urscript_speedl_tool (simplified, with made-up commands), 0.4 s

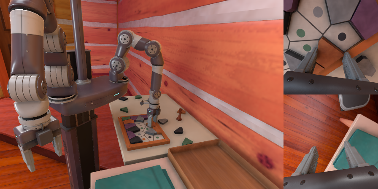R -269 363 349, -1 100 1, 60 0 80, 65. L 106 578 907, 0 100 0, 56 0 83, 62. Base. Camera 614, 2 38 93, 100 -5 0

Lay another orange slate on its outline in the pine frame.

right: speedl(in_tool([0.000, 0.000, 0.000, 0.00, 0.00, 0.00]), a=5)
right: rq_move(79)
left: speedl(in_tool([0.001, 0.000, 0.002, 0.00, 0.00, 0.02]), a=5)
left: rq_move(60)
set_base([0.000, 0.000, 0.000])
